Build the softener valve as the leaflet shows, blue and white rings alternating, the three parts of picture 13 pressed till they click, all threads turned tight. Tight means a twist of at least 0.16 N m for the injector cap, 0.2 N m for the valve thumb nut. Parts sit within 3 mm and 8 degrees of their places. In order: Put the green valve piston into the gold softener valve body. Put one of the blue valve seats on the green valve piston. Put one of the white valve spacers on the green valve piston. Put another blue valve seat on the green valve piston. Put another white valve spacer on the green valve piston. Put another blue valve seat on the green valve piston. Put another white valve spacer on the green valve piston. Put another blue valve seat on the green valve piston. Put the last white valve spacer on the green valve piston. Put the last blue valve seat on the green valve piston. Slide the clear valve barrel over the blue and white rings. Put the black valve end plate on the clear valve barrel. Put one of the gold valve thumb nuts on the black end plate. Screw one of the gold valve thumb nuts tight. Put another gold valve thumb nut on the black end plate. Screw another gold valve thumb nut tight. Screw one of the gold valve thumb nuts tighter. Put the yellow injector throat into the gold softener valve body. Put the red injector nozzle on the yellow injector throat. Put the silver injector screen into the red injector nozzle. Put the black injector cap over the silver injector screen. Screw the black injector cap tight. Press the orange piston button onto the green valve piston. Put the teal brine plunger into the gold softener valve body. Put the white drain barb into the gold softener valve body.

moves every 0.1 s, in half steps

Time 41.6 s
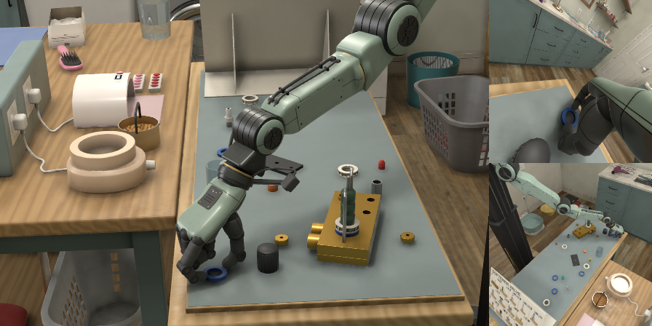C526 R479694546500600500421500439021t522528629i523583630m508553581r487549573e562609620

R511462505t500504499i501495499r500501499
R520458509500504500500m500500499r500501498
R528458513t500505498i501494498m500500498r500501498
R535458517500506500500t500506498i501493498m500500497r500501497
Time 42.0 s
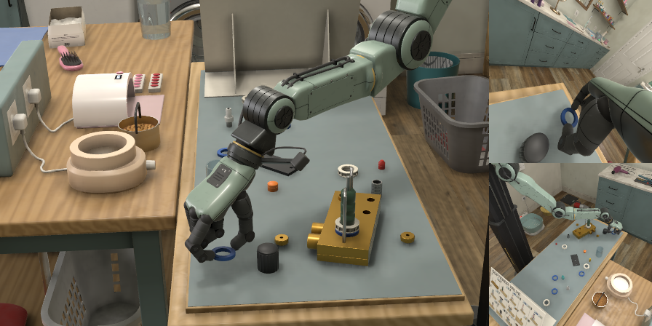C526 R484685549499600500419500441021t522528629i523583631m508553580r487550571e570618625

R543460519500508498500m500500497
R549458518500506498500m500501497r500501498
R559454521502506499500
R566450525503508497500
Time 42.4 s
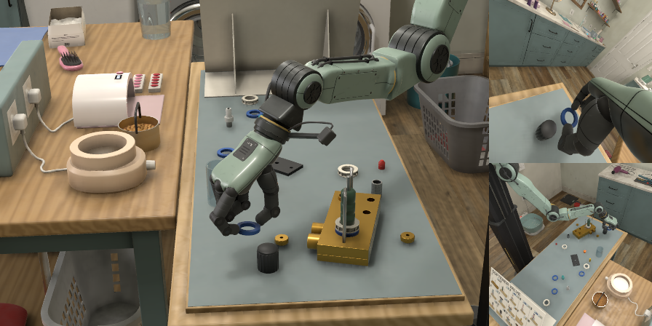C526 R496675554500600500416500446021t522528629i523583631m508554576r487552568e580627631

R572446526503510497500
R576446525503514497500
R578446527503520497500
R578448527503526497500
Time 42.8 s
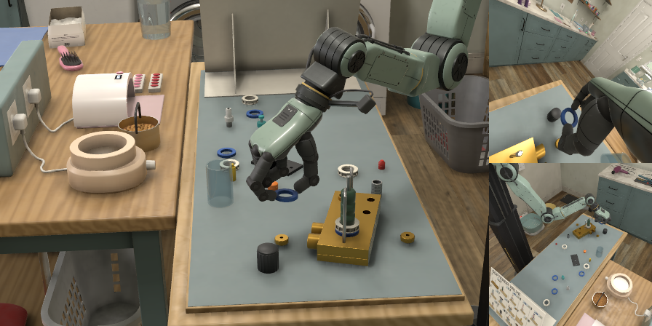C526 R513663560501600500410501457021t522528629i523583631m508554576r487552568e591633636

R582454526503528497500
R584462525503526497500
R581476522503520497500
R576490517503514497500
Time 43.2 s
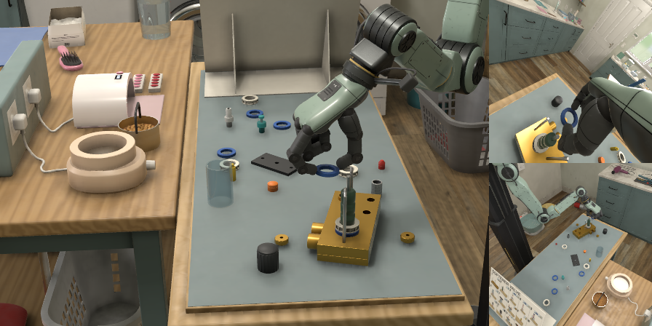C526 R531656565502600501403502474021t522528629i523583631m508554576r487552568e600637639

R561508513503510497500
R541518508503506497500
R522516503
hold
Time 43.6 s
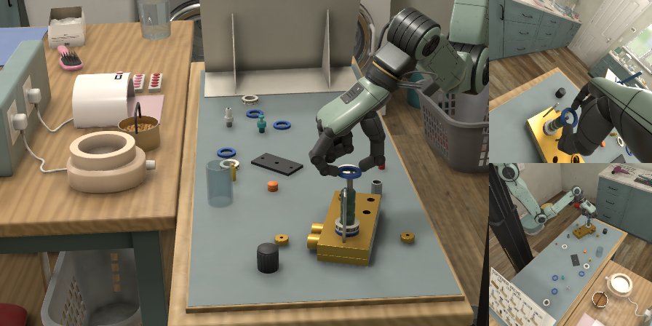C526 R539658567503600502403503478021t522528629i523583631m508554576r487552568e605639642

hold
hold
R499506498502500499500
R499514498507500498500
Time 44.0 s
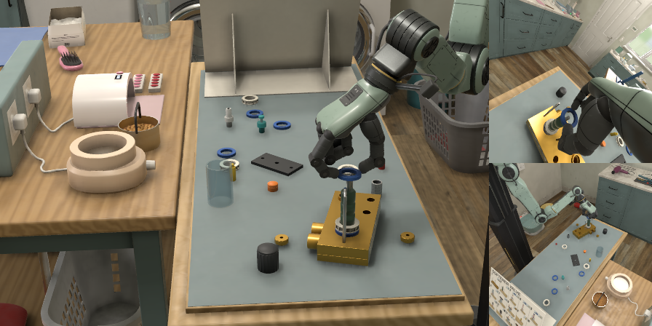C526 R539659567504600503403505478021t522528629i523583631m508554576r487552568e605638642

R498518500
R500520500
R500522500
R500522500
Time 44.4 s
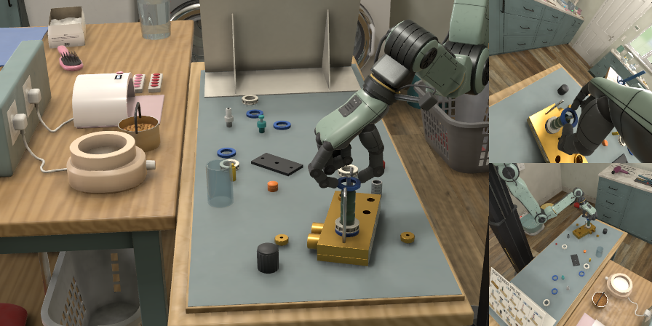C526 R539664566505600505403506478021t522528629i523583631m508554576r487552568e605639642

R500522500
R500522500
R500522500
R500520500
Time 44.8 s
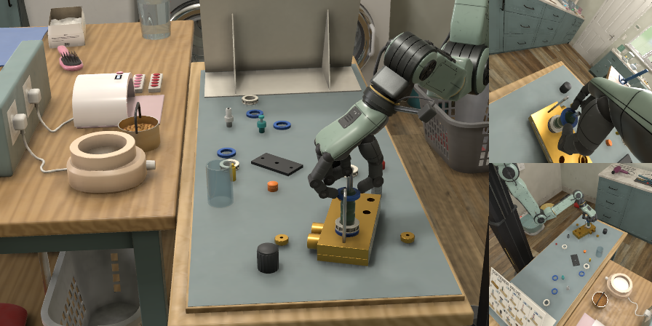C526 R539669566505600505403506478021t522528629i523583631m508554576r487552568e606639644

R501512502
hold
R500500500
hold
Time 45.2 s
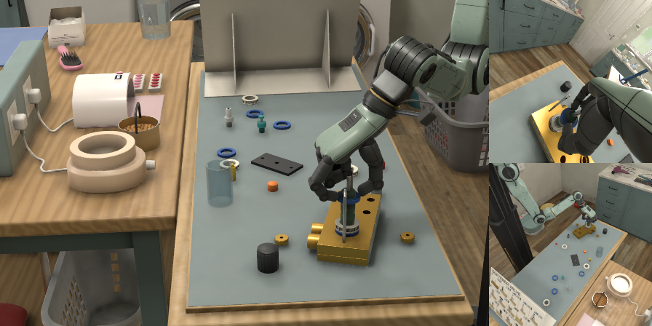C526 R539670567505600505403506478021t522528629i523583631m508554576r487552568e607639644

Rt500505499i501494498r500500499
R500500500t500502499i500498499
R500502500t500499500i500501500r500500501
Rr500500501
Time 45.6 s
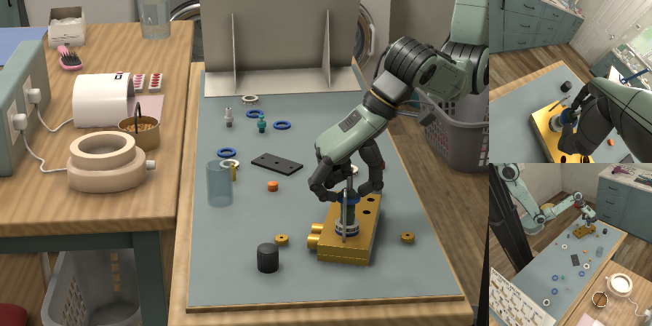C526 R539670567505600505403506478022t522527629i523583631m508554576r487552568e607639644

Rt500498500i500501500
Ri500501500
Rt500496500i500505500m500500501r500499501
Rt499494504i499508503m500499506r500498505
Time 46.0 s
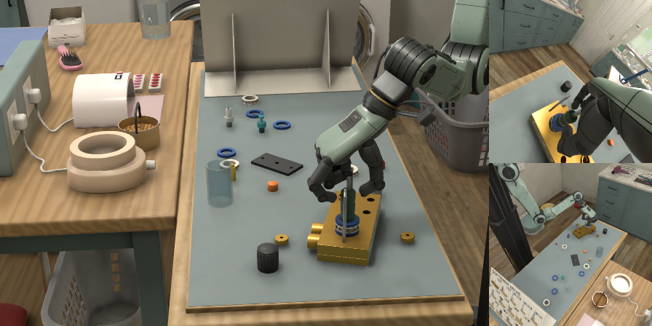C526 R539670567505600505403505478027t522524630i523587631m508554577r487551569e607639644

R500496500t495491510i497509508m500500507r500499506
R500474500t496491514i498508512m500500507r500499507
R500450502t499492513i499506514m500499506r500499506
R501442515500494500500t502496508i500502509m500499505
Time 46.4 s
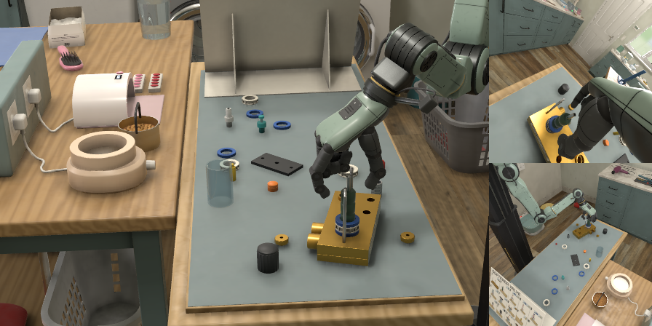C526 R539663567504600504403505477044t519512646i520599647m508553586r487549578e606639643

R502448533500486500500i500504505m500499504r500499502
R504476559500476500500t502500502
R506508576500466500500t501499501r500500501
R508524584498464500500t500498500
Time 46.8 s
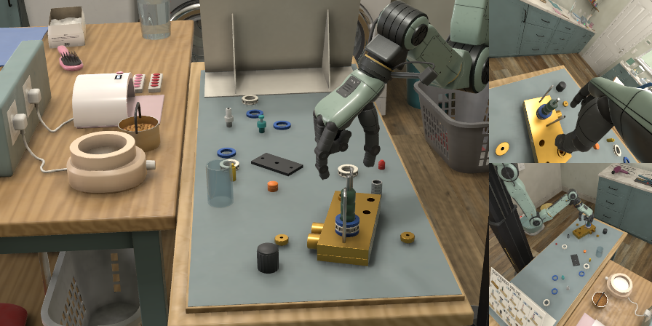C526 R540660581503600505410505457046t521512649i520602650m508552589r487549579e609641652

R508528584498464501500t498499500
R507530582498462501500
R507530580498462500500
R506530582498464500500
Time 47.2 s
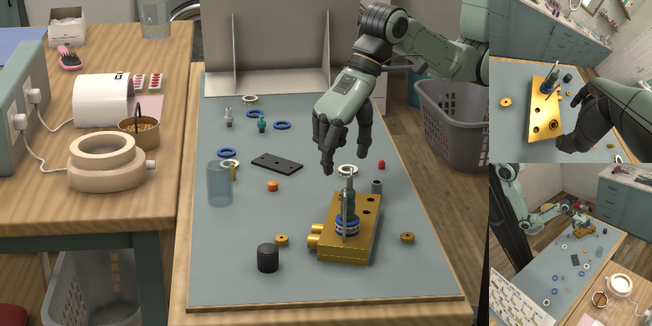C526 R542666599501600503426503433047t519511649i520602650m508552589r487549580e620644668

R506532582498464501500
R506532582500466502500
R507532580500466500500
R507532578500466500500
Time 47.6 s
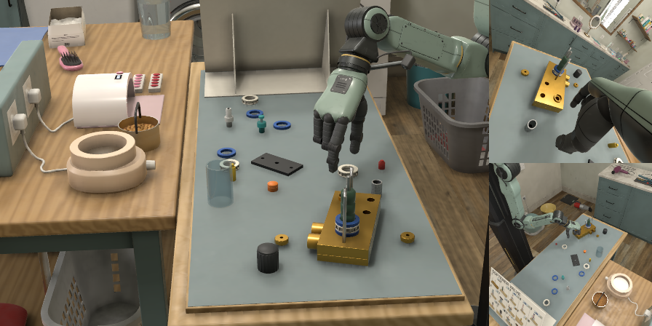C526 R543672615500600501444501417047t519511649i520602650m508552589r487549580e631643673

R507532578500466500500
R509532579500466498500
R513534580500466498500
R512536569500470498500
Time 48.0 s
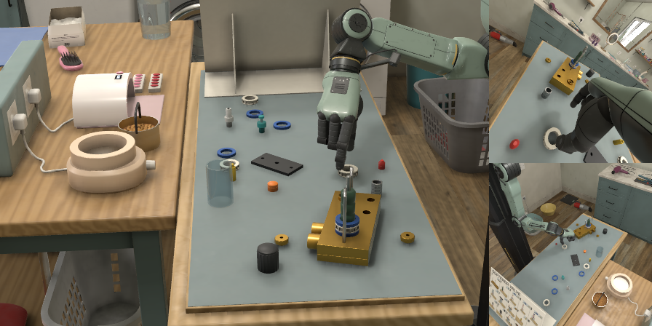C526 R546680635499600499470499405047t519511649i520602650m508552589r487549580e634643671

R510540552500478498500
R505530528502486499500
R501514511
R500502502
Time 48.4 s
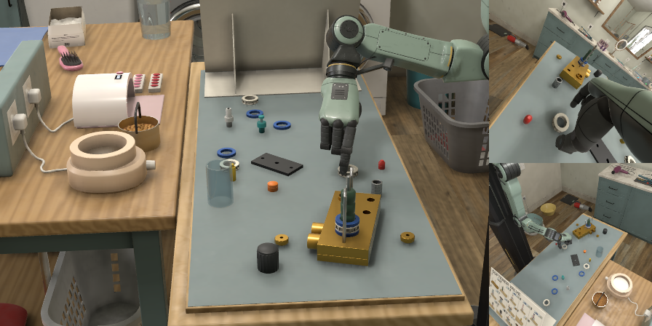C526 R547686640500600499479499402047t519511649i520602650m508552589r487549580e633643669

hold
Ri499499500
R500504500t500502496i499496493
R502512500t500505492i500495492
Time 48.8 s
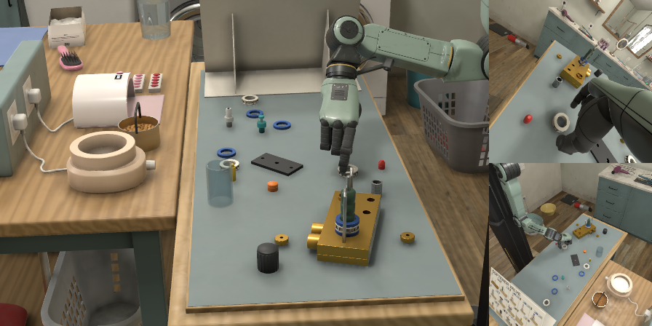C526 R547686640500600500479500402043t520513647i519598646m508552589r487549580e633643669

R504522499t500504492i501496492
R504530499t500502494i501496492
R502532499t501504492i501496492
R502528500t502506490i502496492
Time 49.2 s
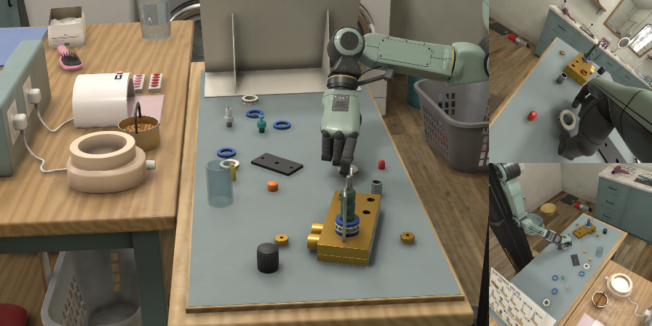C526 R547693640500600500479500402034t520519636i521592635m508552589r487549580e634643669

R500522500t502505491i502496495
R500514500t501504495i501496497
R500508500t500504498i500496499
Rt500503499i500496499
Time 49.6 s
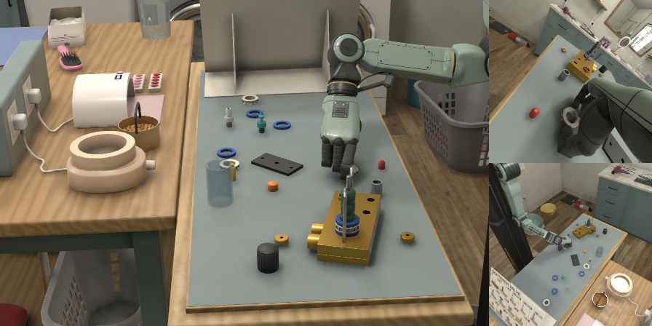C526 R547695640500600500479500402027t522524629i522587631m508552589r487549580e635643669

Ri500495500
Rt501502500i501495500
Ri500499500
Rt500504499i500498498m500500498r500500497
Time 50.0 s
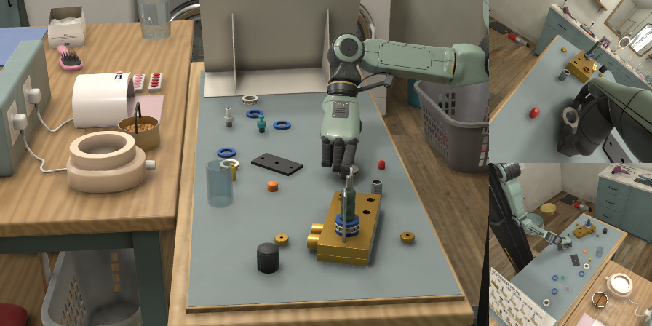C526 R547695640500600500479500402024t522525629i523584631m508552589r487549580e635643669

Rt500506498i501496498m500500496r500500496
hold
Rt500506499i501494499m500500496r500500497
Rm500500496r500500497
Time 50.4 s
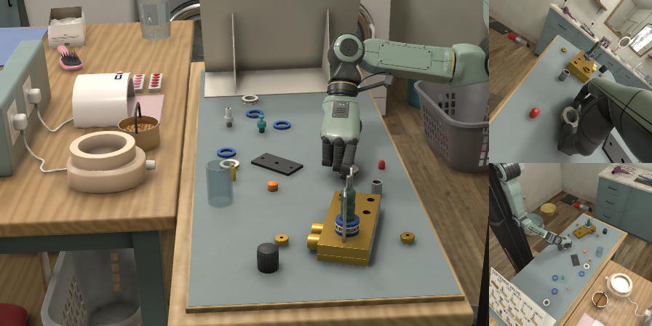C526 R548695640500600500479500402022t522527629i523584630m508552584r487549575e635643669

Rm500500496r500500497
R500488500i501494498m500500496r500501497
R500468500m500500496r500501497
R498446491500504500500
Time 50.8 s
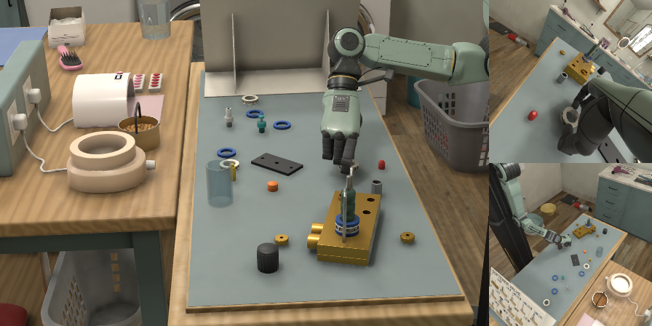C526 R547690640500600500478500402022t522527629i523584630m508552579r487550571e635643669

R497430481500508500500m500501497r500501497
R494430459500516500500
R488440433500524498500
R485450418500530498500m500501499r500501498
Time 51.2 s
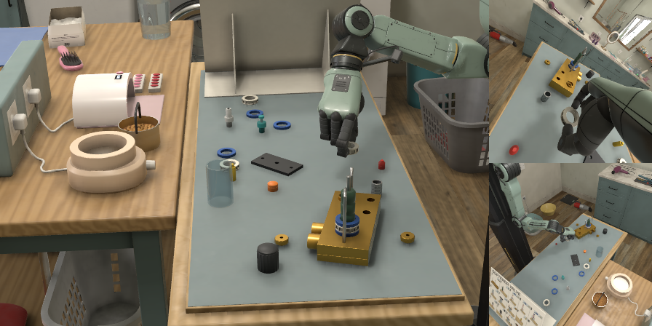C526 R546676628501600501464501407022t522527629i523584630m508553576r487551568e633643671

R485456412498534500500
R485458410498534501500
R487458410498534501500
R487456410498534501500
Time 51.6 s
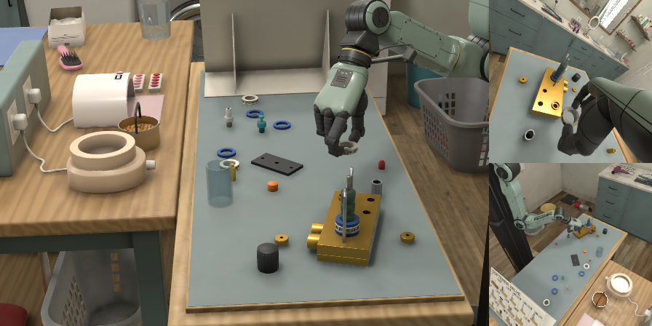C526 R543667608501600501441501420023t522527629i523584630m508554576r487552567e627644672

R489456411498534501500
R490458409498534501500
R492458409498534501500
R492458409500534500500
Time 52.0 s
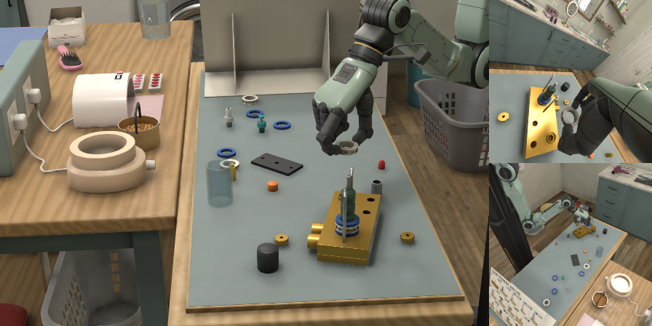C526 R540657588500600500421500438023t522527629i523584630m508554576r487552567e616643664

R493462410500534500500
R495474412498532501500
R496490417498528500500
R497512437500520500500
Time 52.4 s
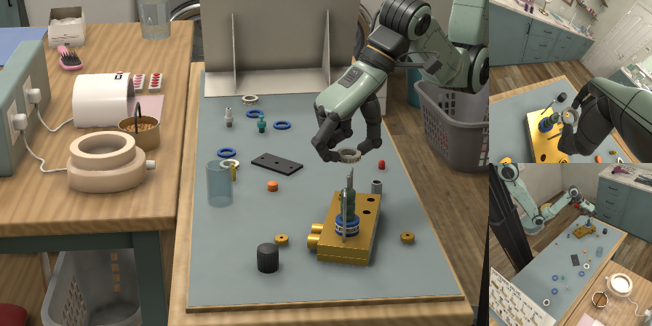C526 R539653569500600500409500458023t522527629i523584630m508554576r487552567e606640648

R500532467500512502500
R501532488
R500516498
hold
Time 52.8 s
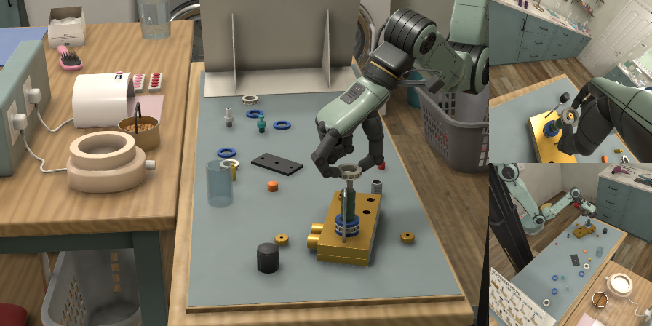C526 R539658566500600500408500462023t522527629i523584630m508554576r487552567e607640646

hold
R500502500498500500500
R500506502496500499500
R499512504494500499500
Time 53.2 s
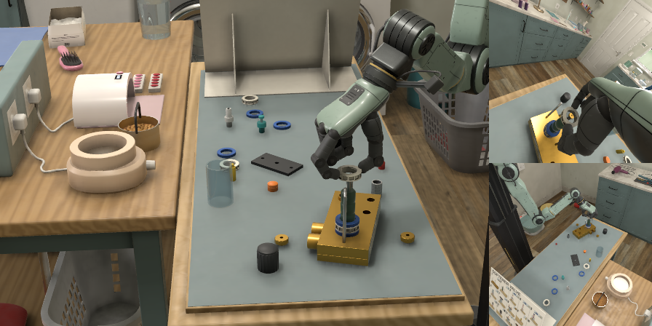C526 R539659566500600498408499462023t522527629i523584630m508554576r487552567e607640647

R499518504
R500524502
R500524500
R500524500
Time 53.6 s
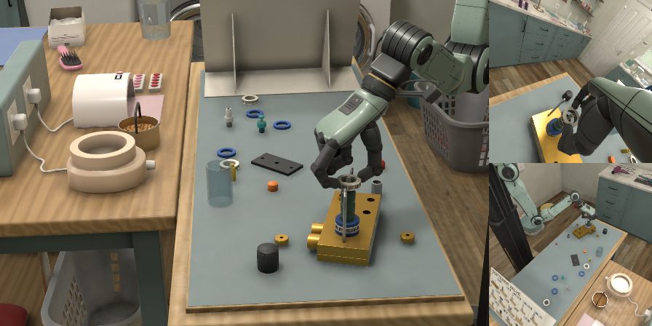C526 R539664566501600497408499462023t522527629i523584630m508554576r487552567e608641650

R500522500
R500522500
R500522502
R500522500
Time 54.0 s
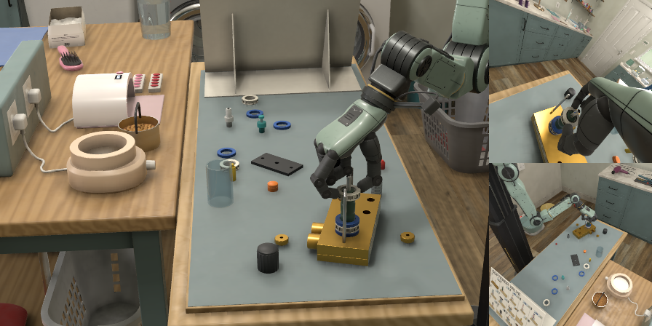C526 R539669566500600497408499462023t522527629i523584630m508554576r487552567e609641651

hold
R500504500
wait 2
Rt500504499i501495499
R500502500t500501500i500498500
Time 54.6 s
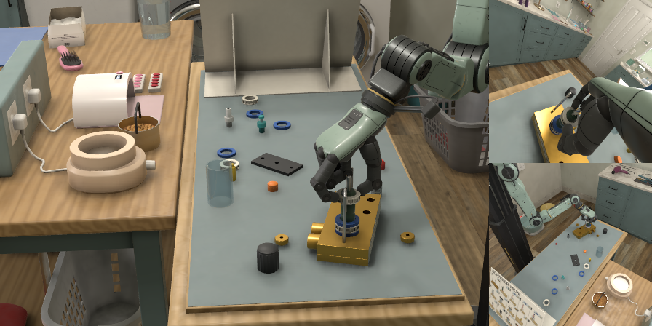C526 R539670566500600497408499462023t522527629i523584630m508554576r487552567e610641652

Rt500499500i500501500
hold
Ri500501499
Rt500499500
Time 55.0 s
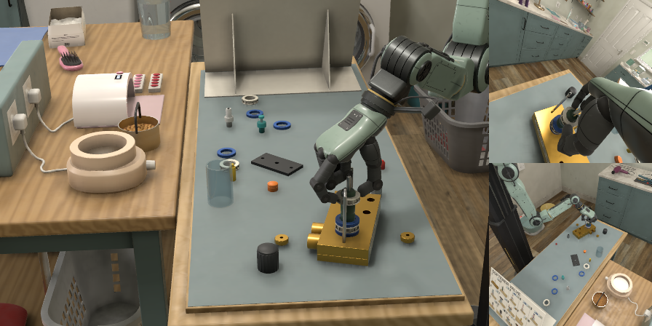C526 R539671566500600497408499462025t522526629i523586630m508554576r487552567e610641652

Rt500496500i500503500
R500496500t498492504i498507504m500499504r500499504
R500476500t497491510i498507508m500498508r500498506
R500452502t495491514i497510514m500498509r500499506
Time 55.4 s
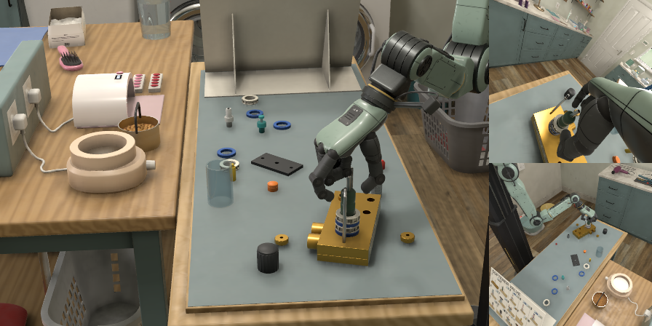C526 R539668566500600497408499462035t521518634i521593635m508553580r487550571e610641651

R496432507t499493514i499505514m500500507r500499507
R491426520t502495509m500500505r500499506
R475450550i500502504m500500504r500499505
R462484579502502500500
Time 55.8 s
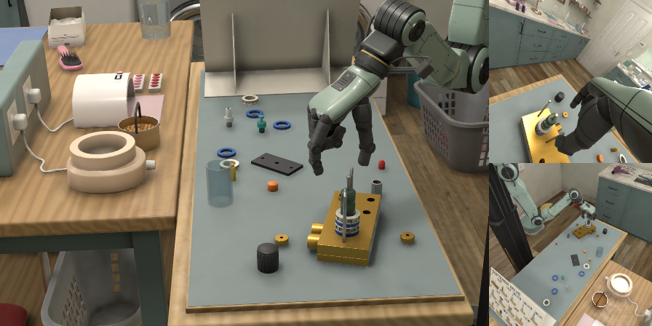C526 R535655574500600497408499462046t521511649i520600650m508552589r487549579e607641650

R454506594
R452516593500504500500
R451522591t498500500
R451524589502504500500
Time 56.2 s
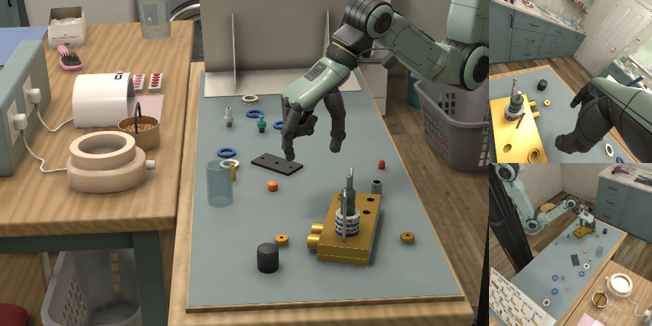C526 R524658595500600497407499464047t520511649i519601650m508552589r487549579e609642659

R452526587504506501500t499500500
R450528586502508500500
R450528586502508500500
R449530588502508500500
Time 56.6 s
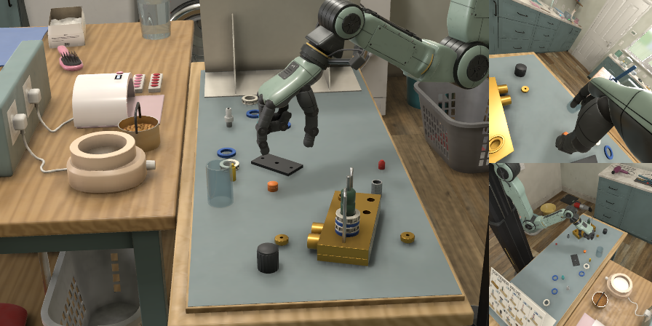C526 R513664615500600498405500469047t519511649i519601650m508552589r487549579e610643664

R450530586502508500500
R452528587502508500500
R452528587502508500500
R450530586503508503500
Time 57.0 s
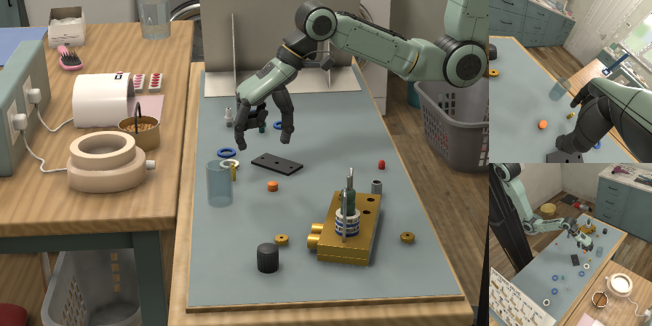C526 R503670632501600498403500474047t520511649i519601650m508552589r487549579e609643666

R450530586503506503500
R452528587502506500500
R452528587502506500500
R452530585
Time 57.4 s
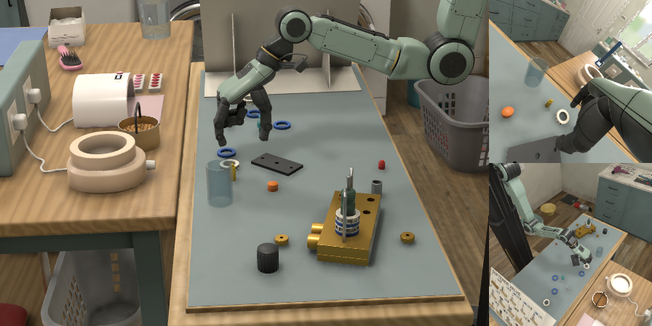C526 R491678654501600499402501478047t520511649i519601650m508552589r487549579e603642668

R456530580
R462532571
R470532556
R478530538
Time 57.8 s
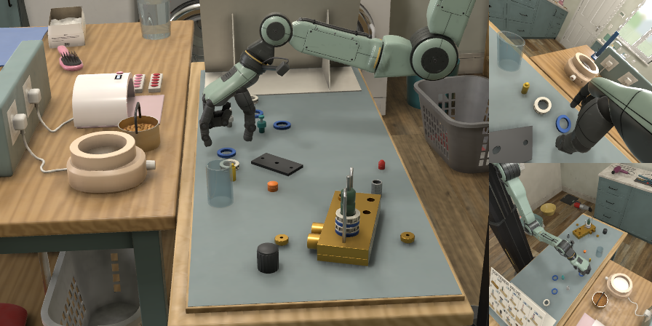C526 R483685669501600499402501478047t520511649i519601650m508552589r487549579e596640672

R489520518
hold
hold
hold
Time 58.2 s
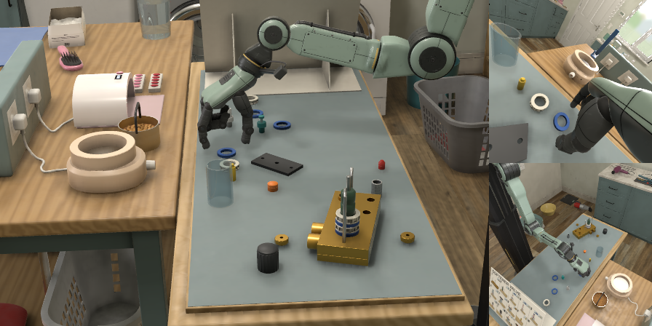C526 R482687670500600499402500478047t520511649i519601650m508552589r487549579e595640672

R500506498t500500499i500498497
R499516496t500504494i500495492
R499524496t500505492i500496492
R501530496502500500500i501497492
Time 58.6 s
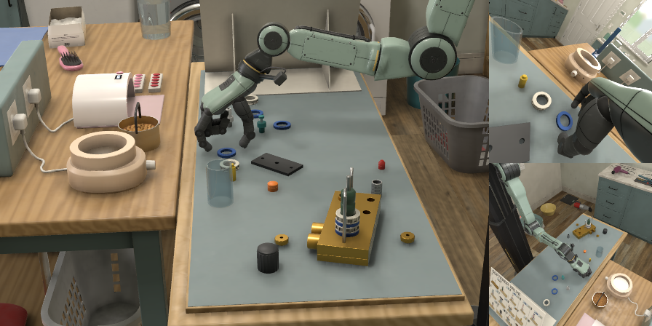C526 R482691670500600500402500479039t520516642i520596642m508552589r487549579e596640672

R500530498t500503493i501496492
R502524499t502505490i502496492
R502520500t502506491i501496493
R498516500t502505493i501496496
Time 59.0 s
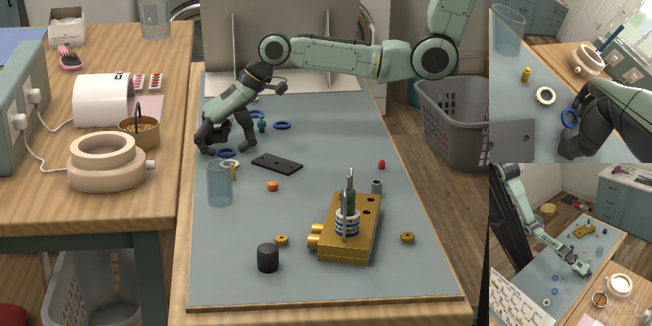C526 R483695669500600500402500478031t521521631i522590631m508552589r487549579e596640672

R498508500t501505497i501496498
Ri501496499
Ri501495500
Rt500502499i500495500
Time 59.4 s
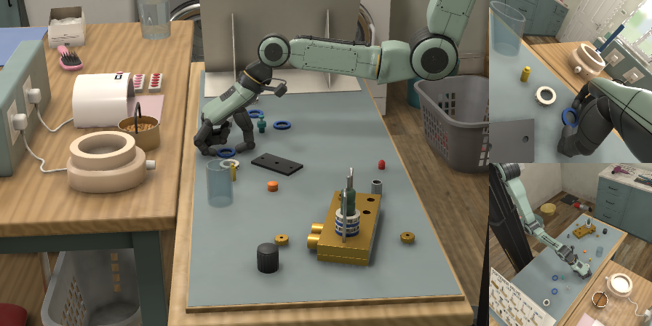C526 R482696669500600500402500479024t522525629i523585630m508552589r487549579e596640672

Ri500495500
R500502500i500499500
Rt500503499i500498499m500500499r500500499
Rt500504499i500497499m500500496r500500496
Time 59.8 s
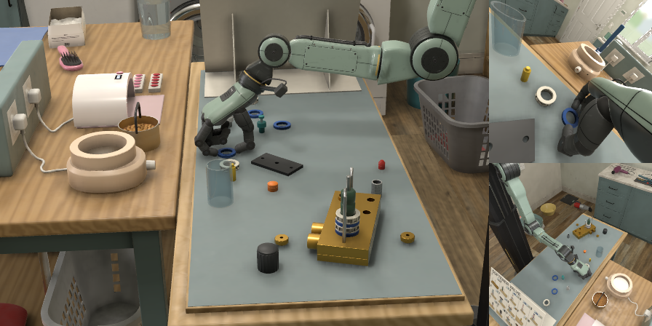C526 R482696669500600500402500479022t522527628i523584630m508552589r487549579e596640672

hold
Rm500500496r500500496
Rm500500496r500501497
Ri501496499
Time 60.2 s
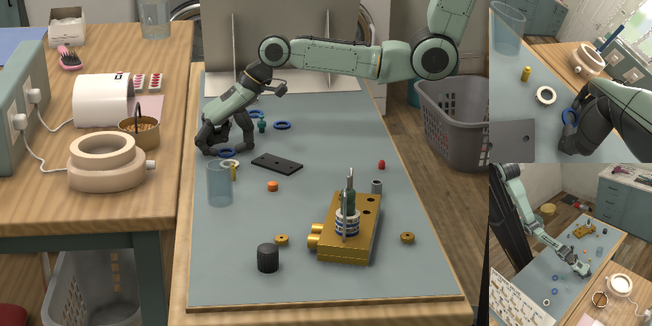C526 R482696669500600500402500479021t522528629i523584630m508552583r487549574e596640672

R500498500
R500486498
R503472495m500501499r500500499
R514462479t500503499m500501498r500501498
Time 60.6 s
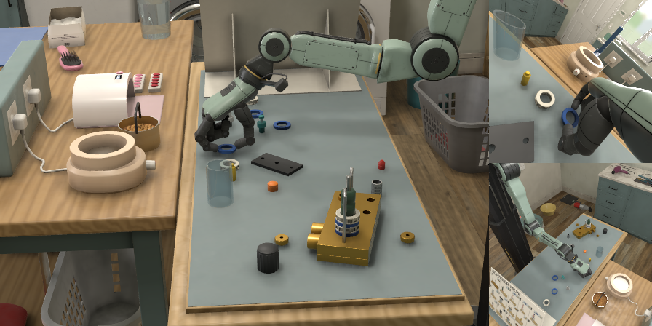C526 R483692668500600500402500479021t522528629i523584630m508553582r487550573e597641672

R527456457i500495499m500501497r500501497
R536458437t501505499i501494499m500500497r500501497
R542462424i501493498m500500497r500501497
R543466416t501506498m500501497
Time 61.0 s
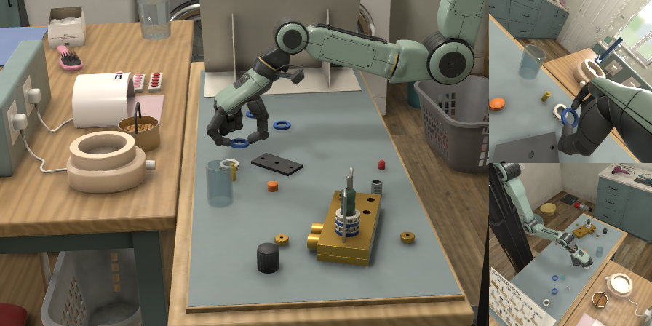C526 R491683653500600501402500479022t522528629i523583630m508553578r487551569e603642669

R543468416499500498500t500506498
R543468416
R544468414499498498500
R542466414500496498500
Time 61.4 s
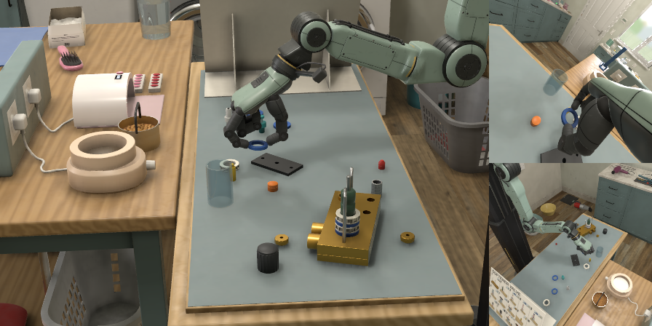C526 R501675634500600501402500478022t522528629i523583630m508554576r487551568e609643666

R542468414
R542470414499498498500
R542470414
R542468414
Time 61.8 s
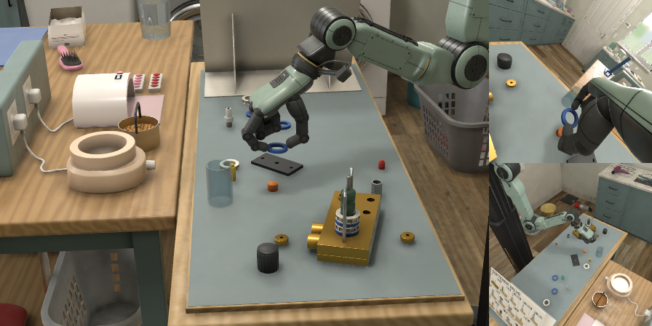C526 R511668615501600501403501477022t522528629i523583630m508554576r487551568e610643664

R544468414499500498500
R544470414
R545472416500500498500
R547472417
